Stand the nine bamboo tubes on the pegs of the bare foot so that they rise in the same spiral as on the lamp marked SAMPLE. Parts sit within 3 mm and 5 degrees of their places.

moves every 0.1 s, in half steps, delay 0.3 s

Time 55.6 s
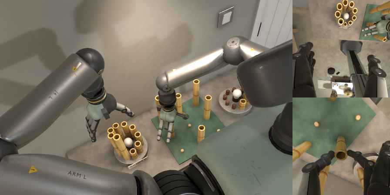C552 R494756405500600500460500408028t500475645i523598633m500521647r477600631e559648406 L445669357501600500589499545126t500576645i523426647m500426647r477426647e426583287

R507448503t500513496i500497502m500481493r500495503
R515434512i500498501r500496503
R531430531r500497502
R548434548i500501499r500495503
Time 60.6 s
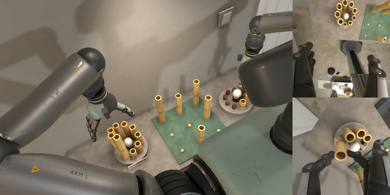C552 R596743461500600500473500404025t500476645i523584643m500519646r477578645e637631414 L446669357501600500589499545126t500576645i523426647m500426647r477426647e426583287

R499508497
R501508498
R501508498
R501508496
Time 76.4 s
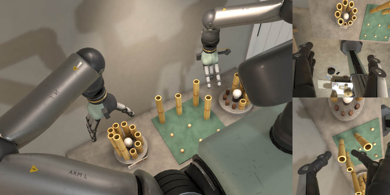C552 R539724453500600500511500401047t500467645i523602630m500532646r477598633e597625420 L446669357501600500589499545126t500576645i523426647m500426647r477426647e426583287

R423536466500524500500
R433536468499524502500
R447530475501520503500r500504496
R464524482502516501500
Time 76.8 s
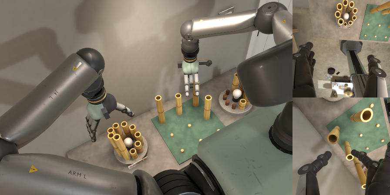C552 R519730446501600499493499400047t500467645i523602630m500532646r477598633e579632417 L445669357501600500589499545126t500576645i523426647m500426647r477426647e426583287

R479514488500510500500
R491508490499506502500
R498502495r500504496
hold
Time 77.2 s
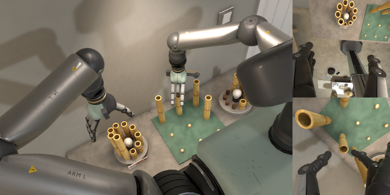C552 R508736442500600500479500402047t500467645i523602630m500532646r477598634e570637413 L445669357501600500589499545126t500576645i523426647m500426647r477426647e426583287

hold
hold
Rr500504497
hold
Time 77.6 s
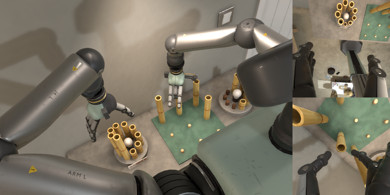C552 R507737441500600499477499403047t500467645i523602630m500532646r477597634e570638413 L445669357501600500589499545126t500576645i523426647m500426647r477426647e426583287

R506498500
Rr500504496
hold
Rr500504497
Rr500502498
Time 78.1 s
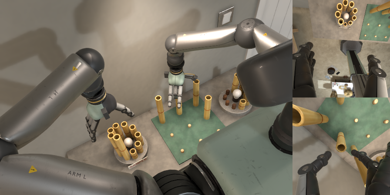C552 R507737441500600499477499403047t500467645i523602630m500532646r477600632e570638413 L445669357501600500589499545126t500576645i523426647m500426647r477426647e426583287

R503500497r500503497
R504506495e490498498
R504514495t500502500m500498500e489502496
R504520495m500496500e489512496
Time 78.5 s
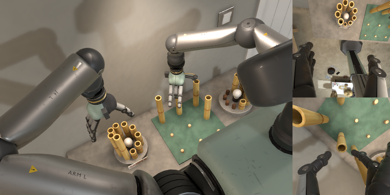C552 R507737441500600499477499403047t500467645i523602630m500532646r477601631e570638413 L445669357501600500589499545126t500576645i523426647m500426647r477426647e426583287

R506528496t500507499i500496503m500490498r500496503e489522496
R505526498t500502500i500501500m500498500r500501500
R503520499t500502500m500498500r500501500
R503512499t500506499i500499501m500492499r500499501
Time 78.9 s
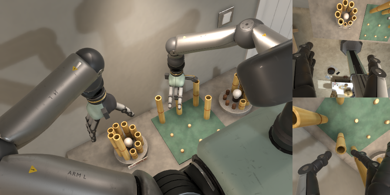C552 R507741440500600499477499403044t500468645i523602630m500529646r477602629e569639413 L445669357501600500589499545126t500576645i523426647m500426647r477426647e426583287

R503504497t500502500i500501499m500498500r500500499
R503502497t500504501m500496501
Rt500503501m500497501
Rt500504501r500504496
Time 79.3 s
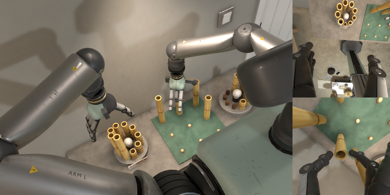C552 R507745441500600499477499403032t500473644i523601630m500523646r477600631e568641412 L445669357501600500589499545126t500576645i523426647m500426647r477426647e426583287

Rt500502500m500495500
Rt500506498i500498502m500492497r500503497
Rt500511496i500495504m500483494r500501500
Rt500516494i500494505m500477490r500497502
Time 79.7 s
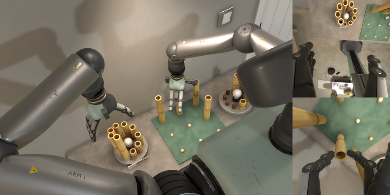C552 R507746440500600499477499403028t500475645i523603629m500521647r477598633e568642412 L445669357501600500589499545126t500576645i523426647m500426647r477426647e426583287

R504486500i500494505r500495504
R505470498t500516494i500494505m500476490r500494505
R510450497t500516495i500494505r500493505
R521436495501502498500i500493505
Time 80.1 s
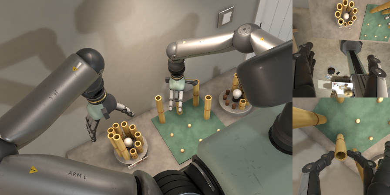C552 R507745440500600499477499403025t500477645i523597633m500519646r477596635e569641413 L445669357501600500589499545126t500576645i523426647m500426647r477426647e426583287

R544432491500506500500i500493504
R566434489500508500500i500494504r500496502e570446523
R586446493500510500500i500494504r500496502e584446522
R595460498498512499500i500494504r500496502e580456514
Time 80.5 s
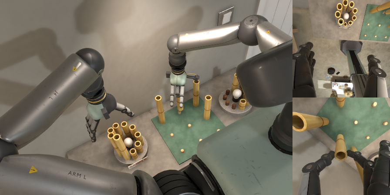C552 R511733440500600500475500403025t500477645i523589639m500520646r477589640e576634416 L445669357501600500589499545126t500576645i523426647m500426647r477426647e426583287

R600474508498512499500i500497502r500495502e584464509
R596482522500512500500e576476504
R592492533498512499500i500501499r500495502
R591498542498512499500i500502499r500496502
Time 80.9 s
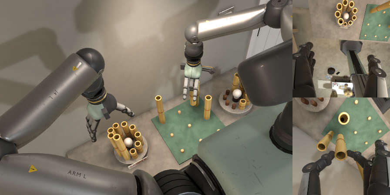C552 R531723440499600500467500406025t500477645i523583643m500520646r477584642e596623420 L446669357501600500589499545126t500576645i523426647m500426647r477426647e426583287

R592506546501512498500
R589508547501512498500i500499500
R585510546500510500500i500502499
R578514541500508500500i500501499
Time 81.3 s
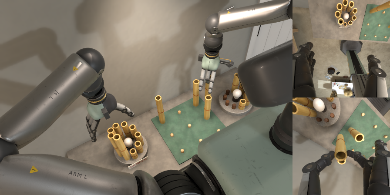C552 R551723448500600500458500409025t500477645i523586642m500520646r477579645e612622419 L446669357501600500589499545126t500576645i523426647m500426647r477426647e426583287

R569516533501508498500i500499500
R560514528503508499500i500500499
R546512520502504501500i500498501
R537510516500504500500i500496502
